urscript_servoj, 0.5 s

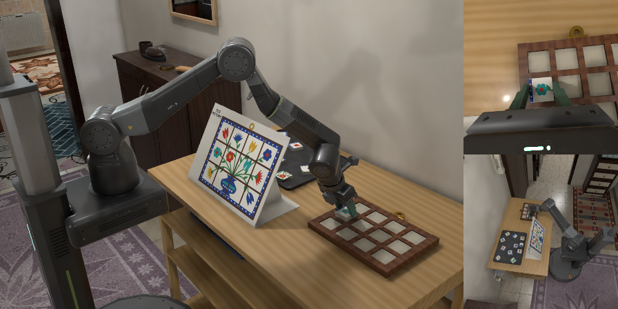R joints 37 70 58 30 33 120, 623 -424 47, 46 -1 -89, -1 -100 0, 49. Torso joints 517. Base. Camera -316 -1230 854, 49 75 -45, 82 -57 -6
servoj([0.6521, 1.2288, 1.0082, 0.5272, 0.5726, 2.1005])
rq_move(142)
set_torso([0.517])
set_base([0.000, 0.000, 0.0000])

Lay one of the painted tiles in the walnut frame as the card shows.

servoj([0.6516, 1.2425, 1.0015, 0.5293, 0.5647, 2.0966])
rq_move(107)
